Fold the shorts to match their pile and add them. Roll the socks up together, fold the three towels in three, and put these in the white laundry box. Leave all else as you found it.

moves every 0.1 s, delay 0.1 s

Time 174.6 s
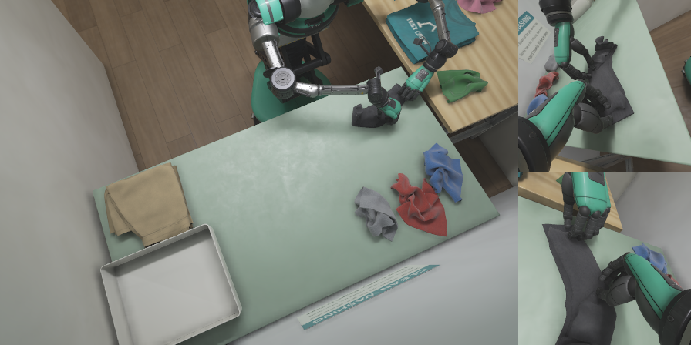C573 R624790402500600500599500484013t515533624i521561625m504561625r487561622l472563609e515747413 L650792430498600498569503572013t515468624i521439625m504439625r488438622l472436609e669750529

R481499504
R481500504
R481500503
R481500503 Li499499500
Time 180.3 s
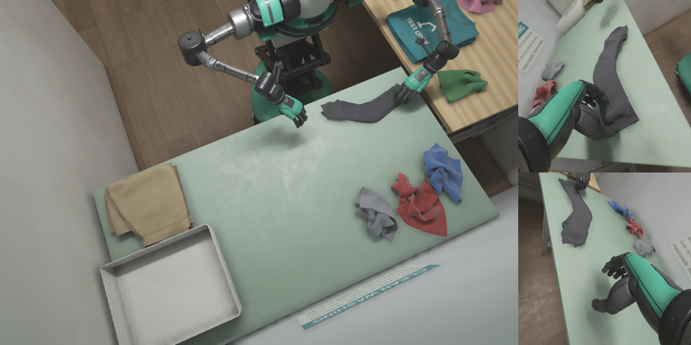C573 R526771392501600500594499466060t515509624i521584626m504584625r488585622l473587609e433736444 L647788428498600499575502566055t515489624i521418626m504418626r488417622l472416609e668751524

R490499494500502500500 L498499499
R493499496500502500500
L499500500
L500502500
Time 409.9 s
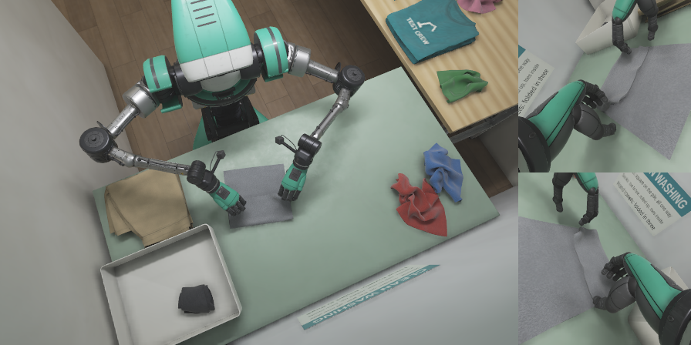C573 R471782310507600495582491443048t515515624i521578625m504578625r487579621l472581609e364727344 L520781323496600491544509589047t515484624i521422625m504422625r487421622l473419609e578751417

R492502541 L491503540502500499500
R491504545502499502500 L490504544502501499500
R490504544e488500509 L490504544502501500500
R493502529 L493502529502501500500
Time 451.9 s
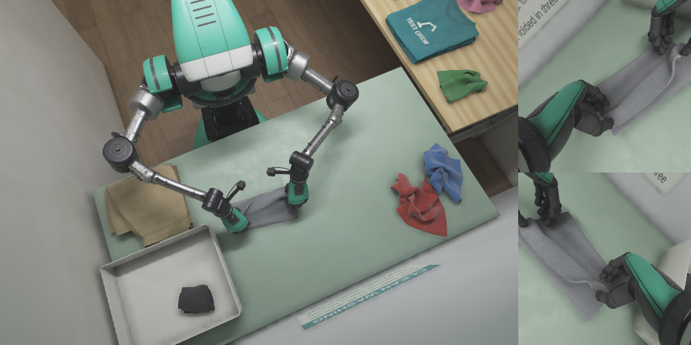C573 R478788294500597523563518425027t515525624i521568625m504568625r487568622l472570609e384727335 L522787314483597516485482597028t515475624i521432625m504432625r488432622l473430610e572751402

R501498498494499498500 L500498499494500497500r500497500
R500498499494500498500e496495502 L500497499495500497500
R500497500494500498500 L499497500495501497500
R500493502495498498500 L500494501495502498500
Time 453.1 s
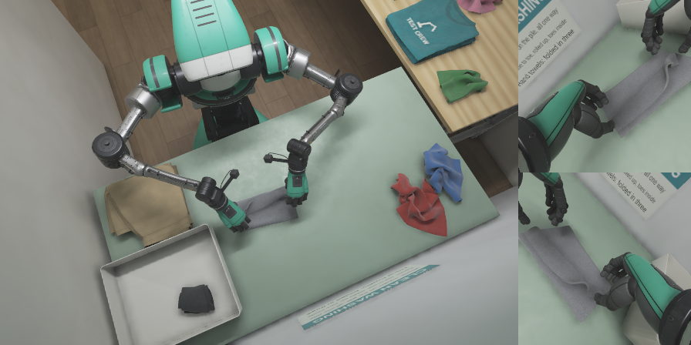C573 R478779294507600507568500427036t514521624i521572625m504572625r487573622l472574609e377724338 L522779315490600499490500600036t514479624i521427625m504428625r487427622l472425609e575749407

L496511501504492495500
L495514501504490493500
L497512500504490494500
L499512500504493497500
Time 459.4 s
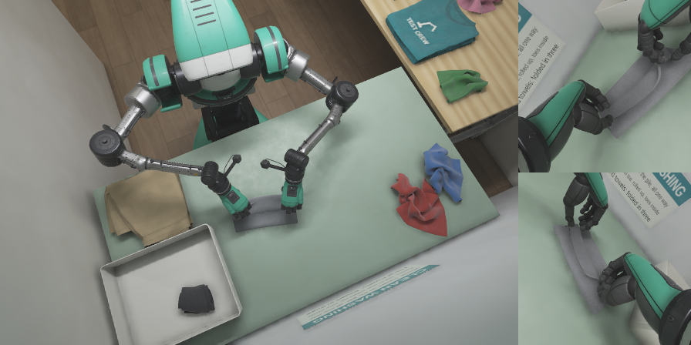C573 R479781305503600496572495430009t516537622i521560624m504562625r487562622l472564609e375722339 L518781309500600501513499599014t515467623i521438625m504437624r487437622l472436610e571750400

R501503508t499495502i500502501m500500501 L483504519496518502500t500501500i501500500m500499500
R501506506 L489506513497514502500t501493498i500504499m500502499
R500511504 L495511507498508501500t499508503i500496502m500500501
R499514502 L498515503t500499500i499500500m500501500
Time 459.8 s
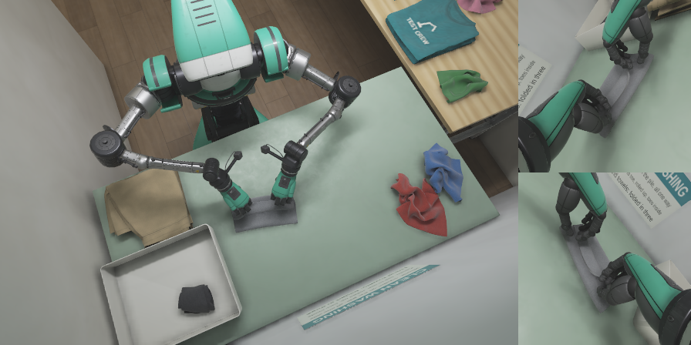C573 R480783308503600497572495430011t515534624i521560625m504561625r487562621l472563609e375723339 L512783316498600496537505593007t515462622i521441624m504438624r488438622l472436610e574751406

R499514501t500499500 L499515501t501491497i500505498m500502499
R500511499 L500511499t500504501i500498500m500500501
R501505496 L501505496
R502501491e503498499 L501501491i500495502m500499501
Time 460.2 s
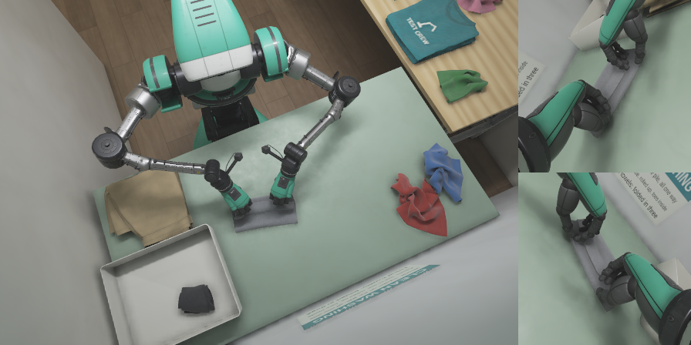C573 R479788308503600497572495431013t515533624i521561626m504561625r487562621l472563609e376726338 L511788316498600495539505592001t516458622i521444623m504440624r488438622l472436610e574753407

R503500487e506498498 L501499486
R504499482e506497498 L501499481
R504501479 L502500477
R505500476 L502500474
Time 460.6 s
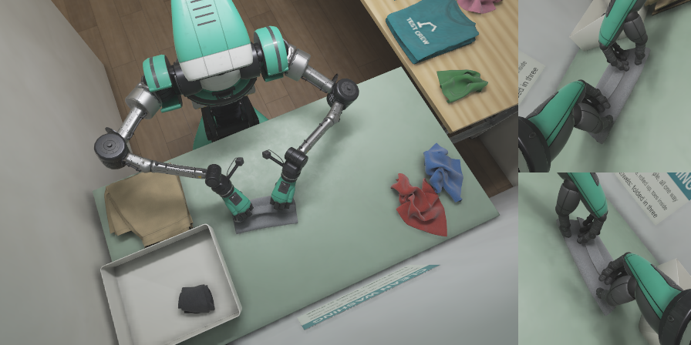C573 R480788304503600497572495431014t515532624i521561626m504561625r487562621l472563609e378725338 L512789312498600495539505592013t515467624i521439625m504439625r488438622l472436610e572753404

R505501474 L503501473
R506499473 L503500472
R506499474 L503499472
R506499476 L502499474
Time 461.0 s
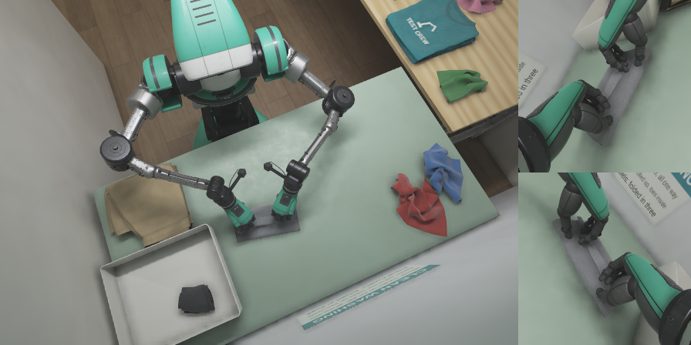C573 R483789293503600497572496431014t515532624i521561626m504561625r487562621l472563609e382726336 L513789300498600496539505592014t515468624i521439625m504439625r488438622l472436610e567754396

R505499477 L502499476
R504499481e511500497 L502500479
R503500485 L502500484
R502496489t500495500i500506500m500506500r500505500l500506500 L501496489t500506500i500495500m500494500r500495500l500495500
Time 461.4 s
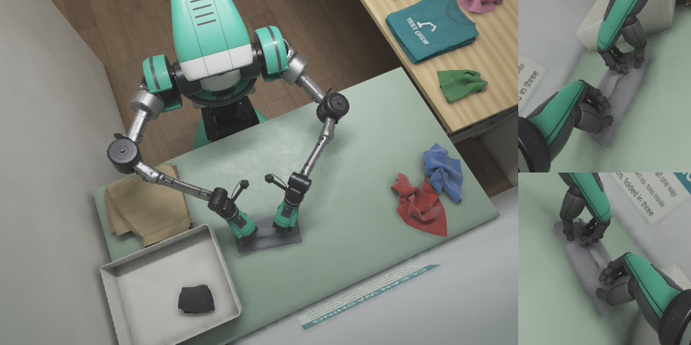C573 R485788285503600497572496431014t515532624i521561626m504561625r487562621l472563609e387727334 L514789291498600496539505592014t515468624i521439625m504439625r488438622l472436610e562754389

R501490493t500494500r500506500 L501489492i500494500r500494500l500494500e496492493
R501482496 L500482494e498489494
R501475497i500502500m500502500 L500476497
R501477498 L500478498
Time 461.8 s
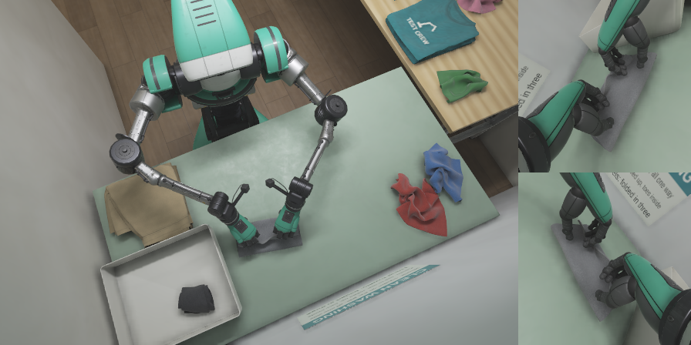C573 R486786280503600497572496431023t515528624i521566626m504566625r487567621l472569609e389726334 L514786286498600495539505592024t515473624i521434625m504434625r487433622l472431610e560751386

hold
R500497501 L500497500
hold
hold
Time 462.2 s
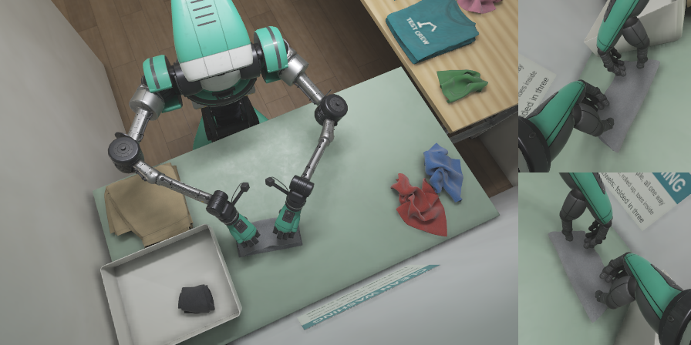C573 R486779280503600497572495431026t515526624i521567626m504567625r487568622l472569609e389725334 L514780285498600495539505592025t515473624i521433625m504433625r487432622l472430610e559749385

R495500483501504501500t500495500i500505500m500505500r500505500l500506500 L511500487502496499500t500506500i500495500m500495500r500495500l500495500
R490501467503508503500t500492500i500508500m500508500r500508500l500509500e516501497 L521502473505493499500t500510500i500490500m500490500r500490500l500490500
R489504462504510503500e521501496 L523504467506491499500
R490506466504511503500 L520506470505491498500
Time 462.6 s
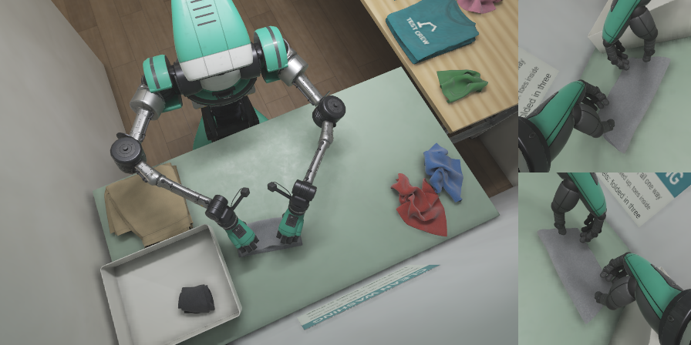C573 R484779274502600499568498427034t515522624i521572626m504572625r487573622l472575609e392725334 L519780281499600498535502594035t515478624i521428626m504428625r487427622l472425610e556747382

R492506473504511503500 L517506476505491498500
R493506478504510504500 L514507482505492498500
R496508484504510504500 L510509487505491498500
R497512490503510503500t500502500i500499500m500499500r500498500l500498500 L506512491504492497500t500498500i500502500m500502500r500502500l501501500
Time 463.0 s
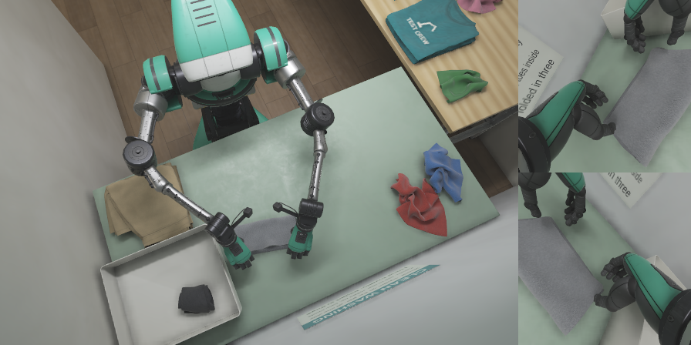C573 R481782262497600506556506418041t515519624i521575626m504575626r487576622l472578609e401727332 L526782271500600506523494597045t515483624i521423626m504423625r487422622l472420610e544743373

R499518495502506502500t500501500i500498500m500498500 L503518495503495498500t500495500i500503500m500501500l500502500
R500522498501502502500 L500523499502498499500t500499500i500502500m500502500l500501500
R500517500 L500517500m500501500l500501500
L500506500
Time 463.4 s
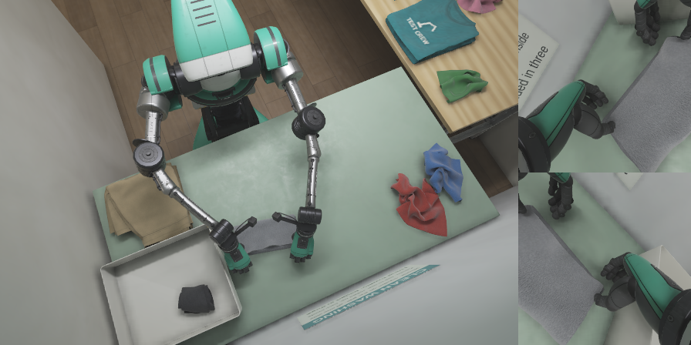C573 R480789259494599510548512413039t515520624i521574626m504574625r487574622l472576609e407730332 L528790269501599512515488598040t515480624i521425626m504424625r487424622l472422610e538744370

hold
hold
R503497501
R505495501t501500500
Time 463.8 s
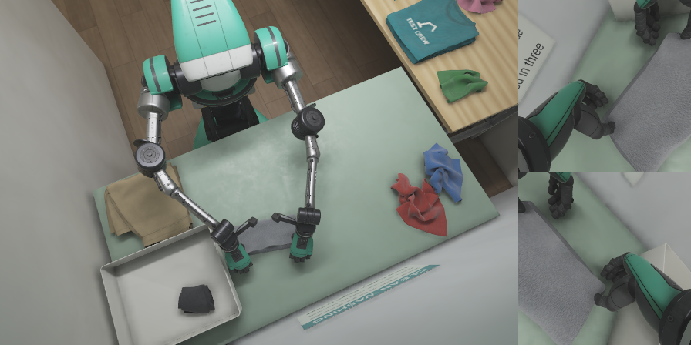C573 R480791259494599510548512413038t515520624i521573626m504573625r487574622l472576609e407731332 L528791269502599512515488598041t515481624i521425626m504425625r487424622l472422610e537744370

R507498501
R507503501t501502500i500499500m500499500r500498500l501498500 Lt500498500i500502500m500502500r500502500l500501500
R504504501t500504500i500497500r500493500l501493500 L500500501t500495500i500503500m500501500r500507500l500507500
R501502502501500500500t500502500m500497500r500498500l500498500 L500501502501500500500t500499500m500502500r500503500l500501500
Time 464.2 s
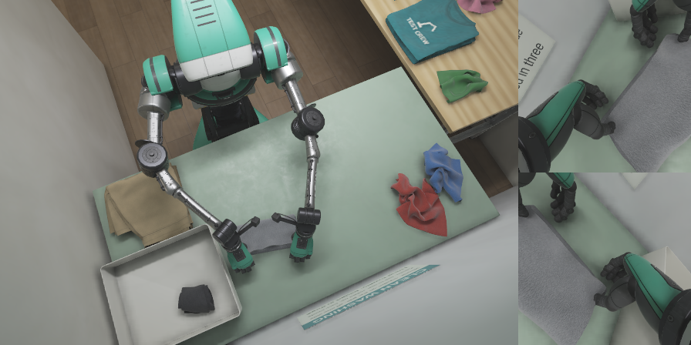C573 R482791260494599510548512413038t515520624i521573626m504573625r487574622l472576609e409731332 L528791269502599512515488598040t515481624i521426626m504425625r487424622l472422610e537744370

R499500502t500504499i500497499m500498499r500496500l500496500 Lt500496500i500503500r500505500l500504500
R499500502501500500500t501512498i500493499m500496499r500496500l500496500 L500500502501500500500t501487497i500507498m500504499r500504500l500505500
R499500502t500500501i500499500m500499500r500498500l500498500 L501500503t500497500i500503500m500504500r500502500l500503500
R499499502t501507499i500496500m500498500r500497500l500497500 L501500503499500500500t501494499i500504499m500502499r500503500l500504500
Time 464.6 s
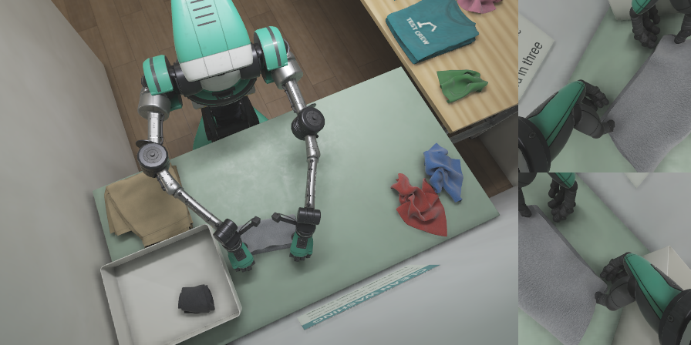C573 R482791260494599511548513413031t515524624i521569625m504571625r487569622l472571609e409731332 L528791269502599513515487598034t515478624i521429625m504427625r487430622l472427610e537744370

R499499502498500499500t500498501i500500501r501500500l500500499 L501500503498500500500t500503502i500499501m500501501r500501500l500501500
R498499503t501505499i500497500r500497500l500497500 L501499503498500500500t500500501i500503500m500504500r500503500l500503500
R498500503498500499500t502518495i500491497m500495499r500497500l500497500e493495500 L500499503498500500500t499500501i500502501
R499500503498500499500t503530488i499484494m500491497r500496500l500496500 L500499503497500501500t500495499i500503500m500501500r500504500l500504499
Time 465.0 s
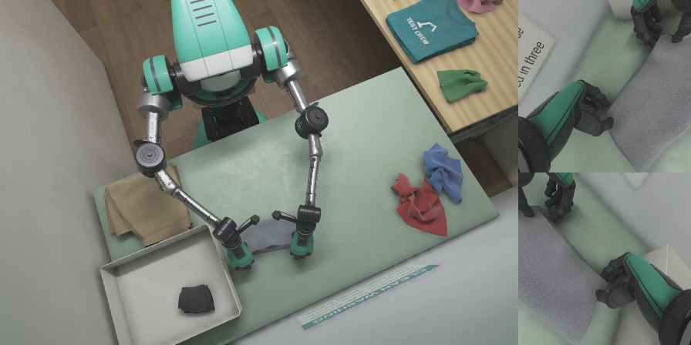C573 R482791261495599510549511413023t515529624i521566626m504568625r488566622l472568609e406731332 L528791270502599511515488598025t515472624i521433625m504431625r488433622l472431610e541746372

R499499502497500498500t503528487i499485494m500491497r500497500l500497500 L500499503497500501500t502481494i500509497m500504498r500504500l500504499
R499499503497500498500t502519491i499487496m500493498r500497500l500497500 L501500503497500501500t504470488i500516494m500508497r500504500l500504500
R498499503496500498500 L501499503496500501500t503472487i500515494m500508497
R498499502496501498500t502518491i500485495m500495499r500497500l500497500 L501499503495500501500t502481491m500506499r500502500
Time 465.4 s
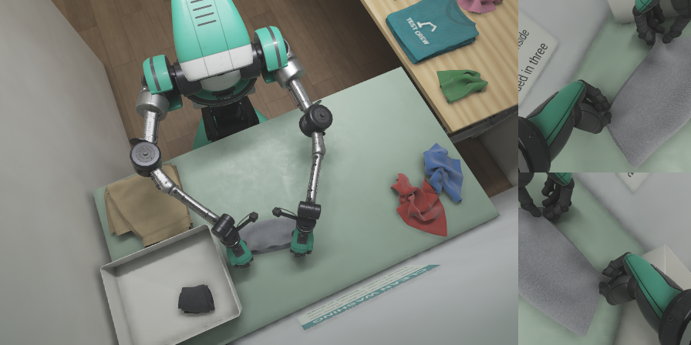C573 R481791262497600506549507413001t516545619i520560623m504560623r487561622l472563609e403729332 L528791271501600508515492599002t517457620i521441623m504437623r488438622l472436609e545747375

R498499503496500498500t503520491i500484495m501494499r500497500l500497500 L500498503495500501500i499513495m500504499r500502500l501502500
R499499503496500498500t503520490i500483494r500497500l500497500 L500499503496500501500t502482491m500505499r500502500e512501508
Rt503520490m500494498r500497500l500497500 L500499502497500501500t502482491i499515495m500506499r500503500l500503500e509499506
R499499501499500499500t503522489i500481493m500493497r500497500l500497500 L501499502498500500500t502481491e505500504
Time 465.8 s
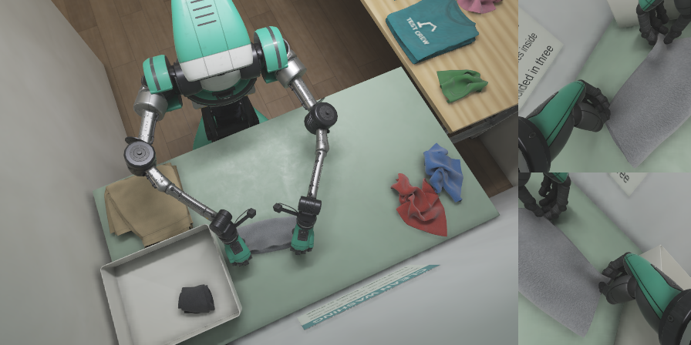C573 R481790263500600500549500413000t517545620i520560625m504559624r487558622l472560609e399728332 L528790272500600501515499599000t517454619i521440624m504440623r488441622l473438609e550749378

Lt502481490i499517494m501506498r500502500l500503500
R499500502499500499500 Lt502480490m501506498r500502500
Rt501522488i497480492m500492497r500499500l500499500 L500499501499500500500t502479489i498518494l500502500
R500499501 Lm500506498r500502500
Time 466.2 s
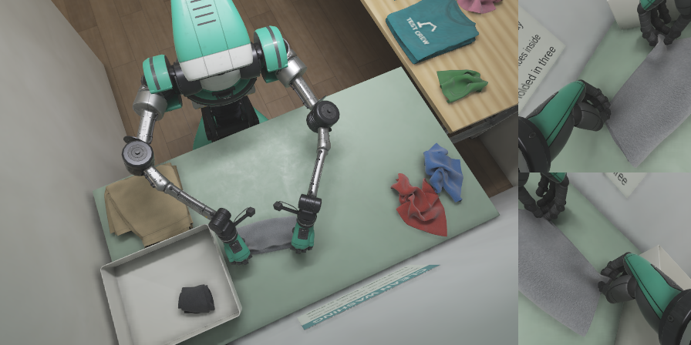C573 R481790263501600498549498413000t518545621i523560625m504559624r487555622l472557609e398728333 L529790273500600499515501599000t518454620i522441624m504442624r488443622l472442609e552749379

R500499501499500500500t502523488r500499500 L500499501499500500500t502478488i498519493m500507497l500502500
Rt503523488l500499500 Lt502477488m500507497r500502500l500502500
R500499500i500479492r500499500 Li498519492
Rm501493497 Lt502477488m500505498r500502500l500502500
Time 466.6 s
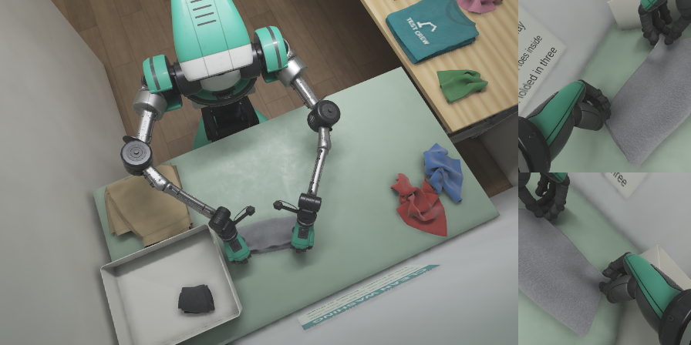C573 R481790264501600497549497413000t516546621i519560625m503557624r487554622l472556609e397727333 L529790273500600498515502599000t518454621i523441625m504445623r488445622l472444609e553749380

Rr500499500 Li497520492
Rm501492497l500499500
Lm501504499
Rt503515493i502484494m501495498r500502500l500502500 Lt501485493i499516494m501501500r500498500l500498500
Rt501500500i502494498m501501500r500506500l500506500 L500499500t500501500i500506498m500496502r500494500l500494500
Rt499488503i503501500m501504501r500508500l500507500 Lt499513503i500499499m500492502r500492499l500493500
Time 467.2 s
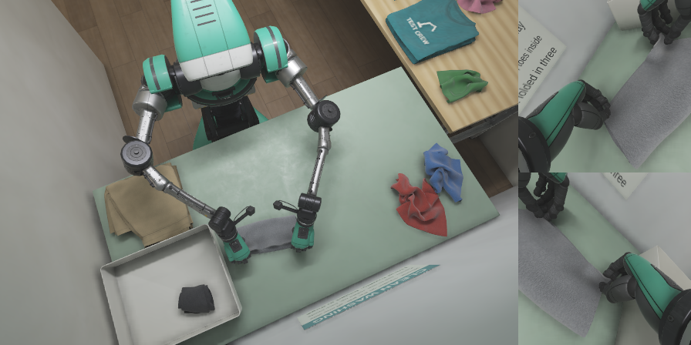C573 R481790263501600497549497413000t515545621i518560626m503557624r488553622l472555609e397727333 L528790273500600498515502599000t516453621i521440626m504447623r488447622l472446609e553749380

Rt499486504m500505501r500507500l500507500 Lt498515503i499498499m500492502r500493500l500494500
Rt499486503i501502500m500504501 Lt498515503m500494501r500496500l500496500
R500500500t499491502m500501500 L500500500t499510502i500498501m500498501
R500499499t499494501 L500500499t499507501
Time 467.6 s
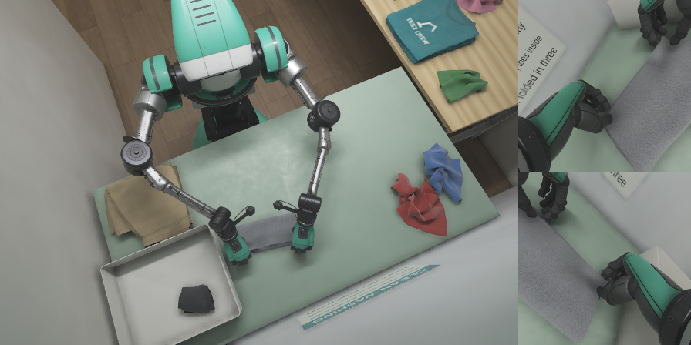C573 R481790263501600497549497413013t515533624i521561626m504562625r487562622l472564609e397727333 L529790273500600498515502599013t515467624i521439625m504439625r488439622l472438609e553749380

L500499499m500501500
R501499499t500498500 L500499499t500502500
R501499498t500497500i500502500m500503500r500502500l501502500 L500499498t500503500i500498500m500497500r500497500l500497500
R502498498t500496499i500504500m500504500r500504500l501504500 L500498497t500504500i500496500m500496500r500496500l500496500
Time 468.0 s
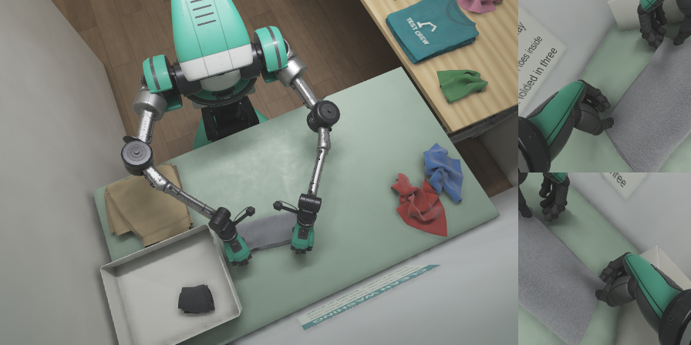C573 R481789263501600497549497413018t515528625i521562626m504561625r487562622l472564609e398727333 L528789272500600498515502599019t514472625i521438626m504439626r488438622l472437609e552749379

R502497497i500503500l500503500 L499497497i500497500l500496500
R501496497 L499496497t500501500
R501495498i500503500m500503500r500503500l500503500 L499495498i500498500m500498500r500497500l500497500
R500490500i500504500m500504500r500504500l500504500 L500490500t501500500i500496500m500496500r500496500l500496500
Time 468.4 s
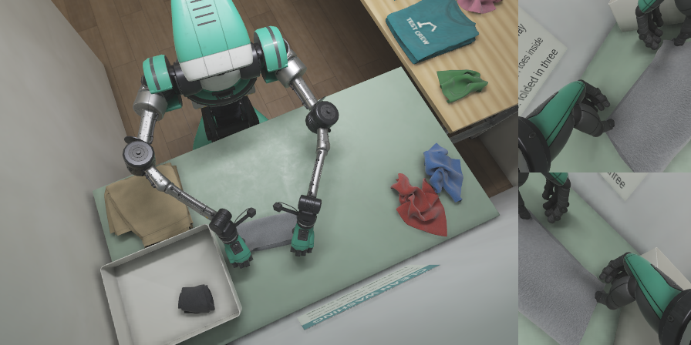C573 R481789262501600497549497413026t515525624i521565626m504565625r487566622l472568609e399728333 L528789271500600498515502599026t514476625i521435626m504435626r487434622l472432609e551748378

R499486501 L500486502
R498484503l500502500 L501484503
R498487505499500499500t500498500i500503500m500503500r500502500l500503500 L500486505499500500500i500499500m500499500r500499500l500499500
R498492509497499498500t500492500i500508500m500508500r500508500l500508500e487492503 L499491509496500501500t500506500i500494500m500494500r500494500l500494500
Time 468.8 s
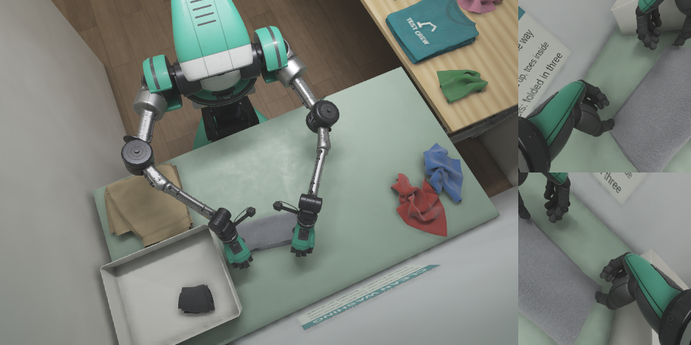C573 R481784262501600497548497413029t515524624i521569626m504569625r487570622l472571609e398726333 L528784271500600498515502599029t515476625i521431626m504431626r487430622l472429609e551746378

R497497516495497497500r500507500e480492504 L496497516494500501500t500508500i500492500m500492500r500492500l500492500
R497500526494496496500 L493501526493500502500r500494500
R497502534494496496500 L488502534492500502500
R496504542494497496500 L485503542492500502500e530508535
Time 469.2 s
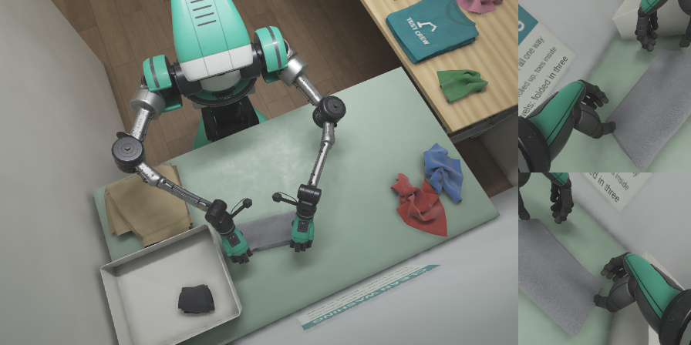C573 R480782268505599491551489415044t514517624i521577626m504577625r487577622l472579609e390723334 L527782277499600490515510598043t515482625i521424626m504424626r487423622l472421609e559749385

R496505544494497496500 L484504544493500501500
R498503530 L489503530496500501500
R500502512499499499500 L495502512
hold
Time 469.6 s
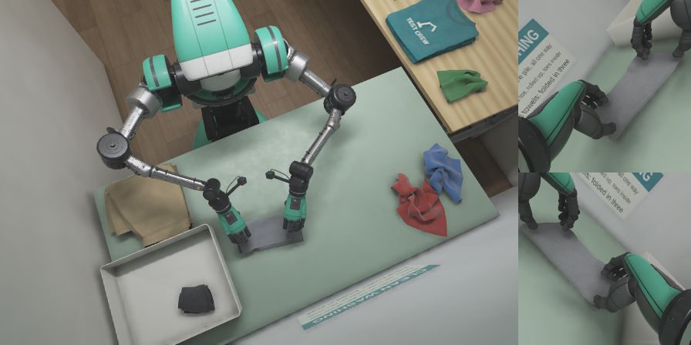C573 R479783282511598483553480418045t515517624i521577626m504577625r487577622l472579609e380724337 L521783291498598480514520597045t515483625i521423626m504423626r487423622l472421609e569752398

hold
hold
hold
hold
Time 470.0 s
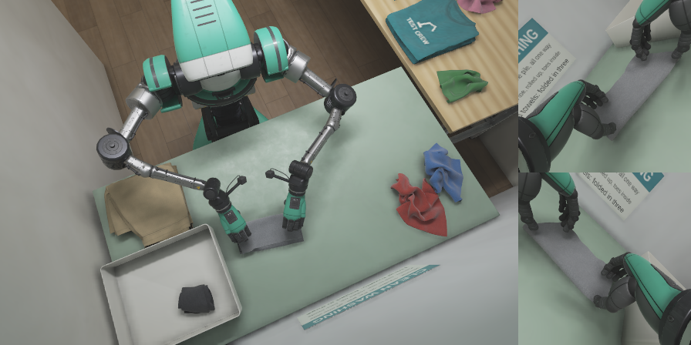C573 R479784283511598483554480418045t515517624i521577626m504577625r487577622l472579609e380724337 L521784292497598481514520597045t515483625i521423626m504423626r487423622l472421609e569752398

R499499500 L500499500
hold
L500499500
hold
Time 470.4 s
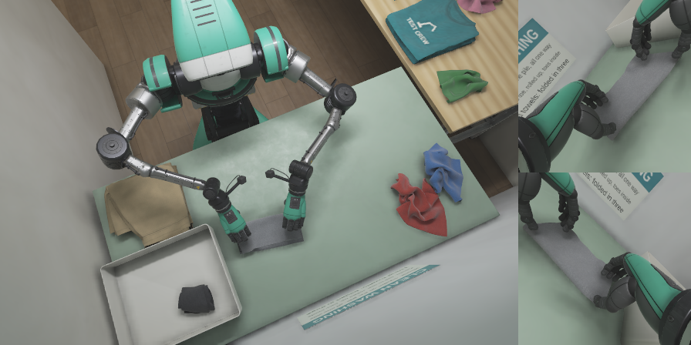C573 R479783283511598483554480418045t515517624i521577626m504577625r487577622l472579609e379724337 L521784292497598481514520597045t515483625i521423626m504423626r487423622l472421609e569752398

hold
R501503504500499500500t500499500i500501500m500501500r500501500l500501500 L498502507499497500500t500501500i500499500m500499500r500499500l500499500
R501506507499498500500t500501500i500499500m500499500r500499500l500499500 L497505512499495500500t500499500i500501500m500501500r500501500l500501500
R501509507i500499500m500499500r500499500l500499500 L497509511499496500500r500501500
R500510503499499499500 L498511504
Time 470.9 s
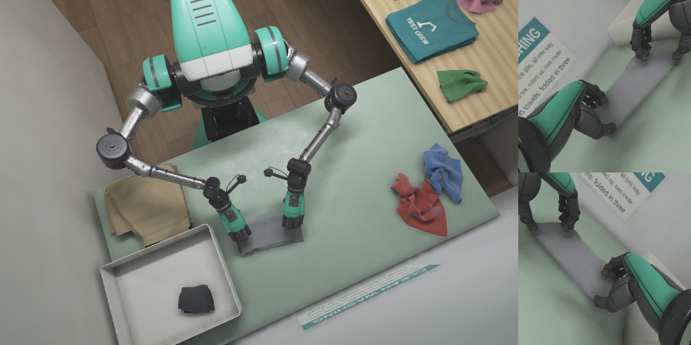C573 R479785284511598483555479419046t514516624i521577626m504577625r487577622l472579609e379724337 L520785295498598480511520597046t515484625i521423626m504423626r487423622l472420609e570753400

R500514500e501504499 L499514500
R500515499t500502500i500498500m500498500r500498500l500498500 L500515499500500500500t500498500i500501500m500501500r500502500l500502500
R501509499499500499500t501505500i500497500m500499500 L500510499498500500500i500502500m500502500
R501504500498500499500t500502500m500498500r500498500l500498500 Lt500497500i500503500m500503500r500503500
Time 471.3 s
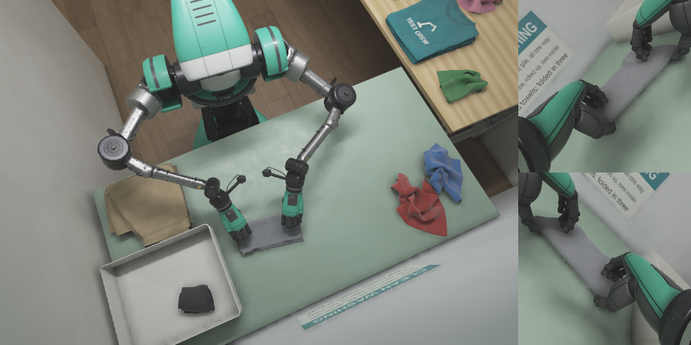C573 R479789285512598482555478420044t515517624i521576626m504576625r487576622l472578609e379726337 L520789295498598479509521597043t515482625i521424626m504424626r487424622l472421609e570755401

R501500499498500499500t501506499i500496499r500495500l500495500 L500500499498500500500t500493499i500504499m500502499r500506500l501506500
R501500499498500499500t501517496i500489498m500494499r500493500l500493500 L500500498497500501500t500497500i500503500m500502500r500502500l501502500
R501501498498500498500t503529491i499484496m500491498 L500500498497500501500t500495499i500503500m500502500r500505500l500506500
R501500499498500498500t503529489i499483495m500490497r500496500l500496500 L500500499497500500500t501487497i500508499m500505499r500504500l500505500
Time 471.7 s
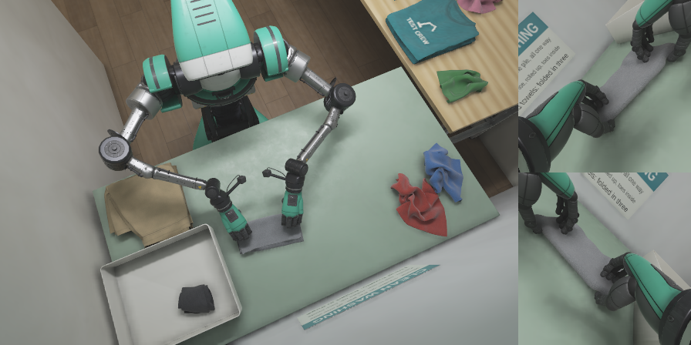C573 R480791284514597480555476420035t515523624i521572625m504574625r487572622l472574609e379728337 L520791295498597476509524597035t515477624i521428625m504427625r487429622l473426609e570756402

R500500499498500499500t502518493i500488497m500491498r500496500l500496500 L499499498t502475493i499514497m500508498r500505500l500505500
R500499498t501510497i500490498r500495500l500495500 L499499498498500500500t503471489i499517495m500510497r500504500l500503500
R501500498499500499500t501508498r500495500l500495500 L500499498t502479491i500513496m500508498r500504500l500504500
R502499498t500507498m500495500r500495500l500495500 L500500499t501487495m500506499r500505500l500505500
